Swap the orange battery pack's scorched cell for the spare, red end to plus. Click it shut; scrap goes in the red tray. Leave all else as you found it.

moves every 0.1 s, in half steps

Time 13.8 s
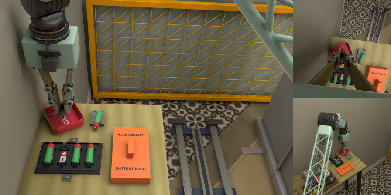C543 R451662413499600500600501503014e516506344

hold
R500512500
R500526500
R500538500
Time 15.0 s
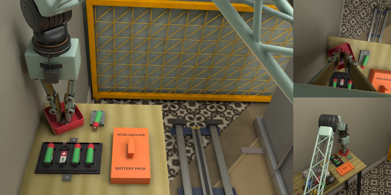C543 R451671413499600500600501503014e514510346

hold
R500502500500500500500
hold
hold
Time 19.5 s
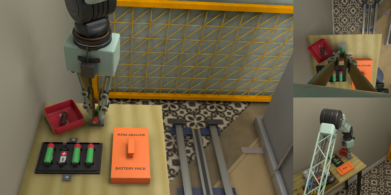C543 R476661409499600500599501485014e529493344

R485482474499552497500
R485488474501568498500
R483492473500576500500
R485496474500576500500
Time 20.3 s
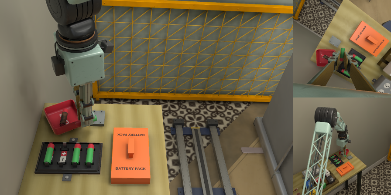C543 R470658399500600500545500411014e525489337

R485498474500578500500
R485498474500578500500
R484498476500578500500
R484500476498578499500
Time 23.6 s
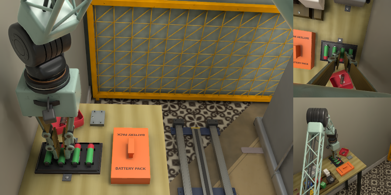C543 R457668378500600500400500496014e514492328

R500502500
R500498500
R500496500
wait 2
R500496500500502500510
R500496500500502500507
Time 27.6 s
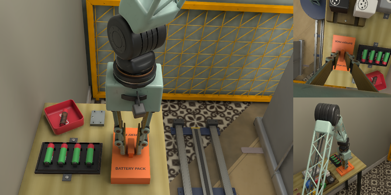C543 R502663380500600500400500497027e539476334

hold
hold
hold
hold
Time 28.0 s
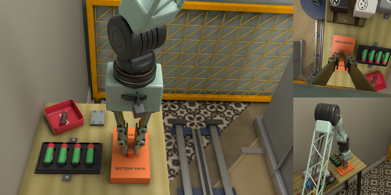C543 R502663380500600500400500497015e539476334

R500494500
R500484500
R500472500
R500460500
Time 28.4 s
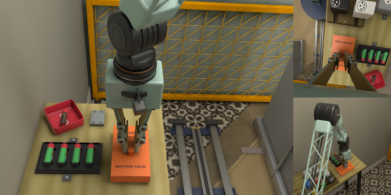C543 R502660380500600500400500497014e540475332

R491456501500506500500
R472456499500516500500
R454464496498536499500
R443476495498558499500
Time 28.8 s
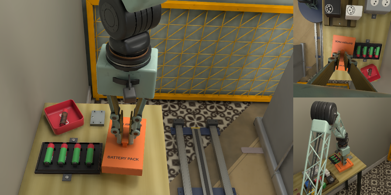C543 R497651380500600500401500510014e541471327

R438486498500570500500
R438494498502574501500
R441496496502574501500
R441498496501574503500
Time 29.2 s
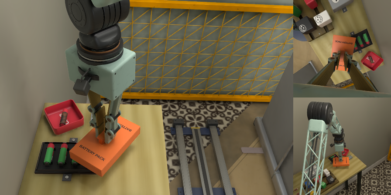C543 R484650379502600500419501559014e534473325

R441500496501576503500
R441504496501576503500
R441504495501574503500
R441508496501570503500
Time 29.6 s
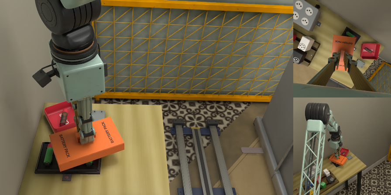C543 R472650378501600500463501593014e527477324

R441512496501562503500
R453516497501544503500
R470516498501524503500
R487508499
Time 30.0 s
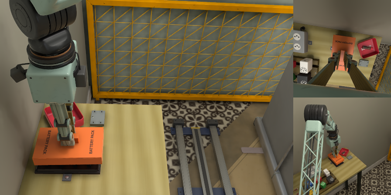C543 R462653378501600500496500600014e521482324

R496504498
R503500499499500502500
hold
hold
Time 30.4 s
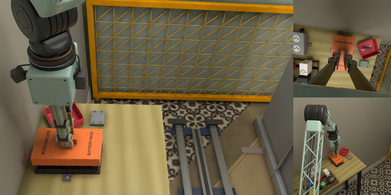C543 R462654378500600500497500600014e521482324

R498508499
R496518500
R496528500
R498528499
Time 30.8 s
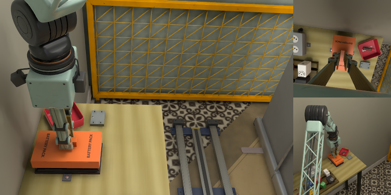C543 R461657378500600500497500600014e519484326

R500524500
R500520500
R502520501
R500522500
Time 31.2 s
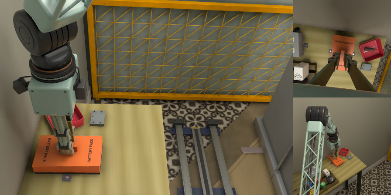C543 R461661378500600500497500600014e518487327

R498526499
R498532499
R498534499
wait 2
R500520500
R500508500
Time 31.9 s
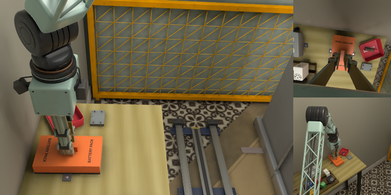C543 R461661378500600500497500600014e518487327

R500500500
R500498500
R500496500
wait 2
R500496500500500500527
hold
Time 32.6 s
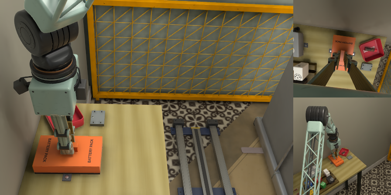C543 R461661378500600500497500600014e518486327

hold
hold
hold
hold
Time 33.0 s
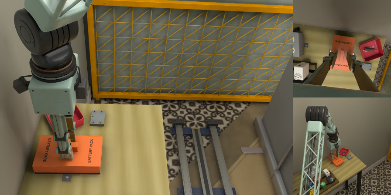C543 R461661378500600500497500600042e518486327

R500496500
R500484500
R500468500
R500456500
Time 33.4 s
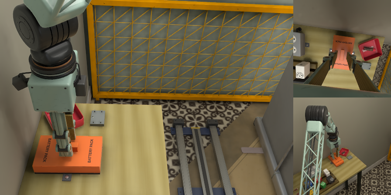C543 R461658378500600500497500600042e520484326

R508442492
R520430483
R531426472
R537436468
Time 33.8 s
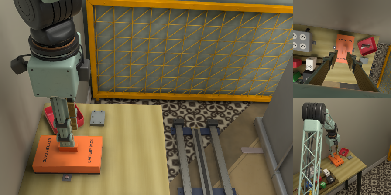C543 R465644375499600501497499600042e527474319

R533452473
R520468483
R508482492
hold
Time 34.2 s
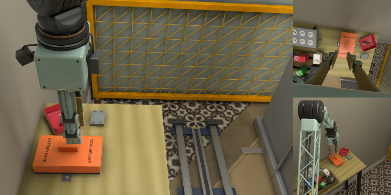C543 R470636370499600501497499600042e532467314

hold
R500500500
hold
hold
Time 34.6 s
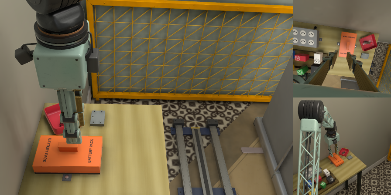C543 R470636370500600500497500600042e532468314

hold
hold
hold
hold
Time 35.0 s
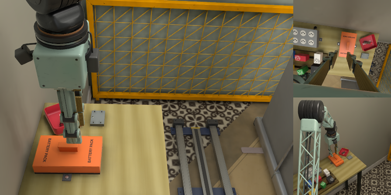C543 R470636370500600500497500600042e532468314

hold
hold
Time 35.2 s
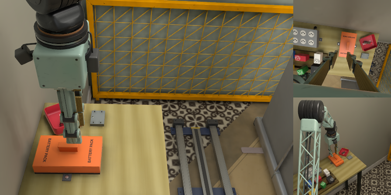C543 R470636370500600500497500600042e532468314

hold
hold
hold
hold
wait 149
done
